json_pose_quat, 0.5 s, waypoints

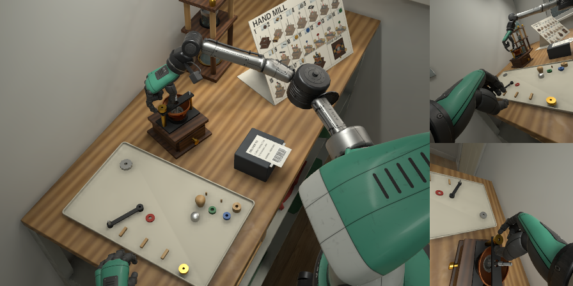R 647 -389 1017, 1 0 -100, 85 53 1, 17, tips 12 24 125, 19 68 125, 6 43 70, -9 40 63, -22 39 56. L 564 85 968, 1 -55 -83, -41 76 -51, 16, tips 15 -32 124, 21 -62 125, 4 -62 125, -13 -63 122, -28 -65 109. Base. Camera 256 473 2004, 16 -61 -78, -97 -25 -1
{"right": {"position": [0.647, -0.389, 1.017], "rotation": [0.003, 0.486, 0.874, 0.003], "gripper": 0.017, "thumb": [0.012, 0.024, 0.125], "index": [0.019, 0.068, 0.125], "middle": [0.006, 0.043, 0.070], "ring": [-0.009, 0.040, 0.063], "little": [-0.022, 0.039, 0.056]}, "left": {"position": [0.564, 0.085, 0.968], "rotation": [0.057, 0.200, -0.936, 0.283], "gripper": 0.016, "thumb": [0.015, -0.032, 0.124], "index": [0.021, -0.062, 0.125], "middle": [0.004, -0.062, 0.125], "ring": [-0.013, -0.063, 0.122], "little": [-0.028, -0.065, 0.109]}, "base": [0.000, 0.000, 0.000]}

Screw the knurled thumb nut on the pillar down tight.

{"right": {"position": [0.647, -0.388, 1.018], "rotation": [0.000, 0.486, 0.874, 0.000], "gripper": 0.000, "thumb": [0.009, 0.043, 0.123], "index": [0.025, 0.048, 0.122], "middle": [0.006, 0.043, 0.069], "ring": [-0.010, 0.041, 0.061]}, "left": {"position": [0.564, 0.084, 0.968], "rotation": [0.054, 0.203, -0.937, 0.280], "thumb": [0.015, -0.031, 0.124], "middle": [0.004, -0.063, 0.125], "little": [-0.028, -0.064, 0.109]}}
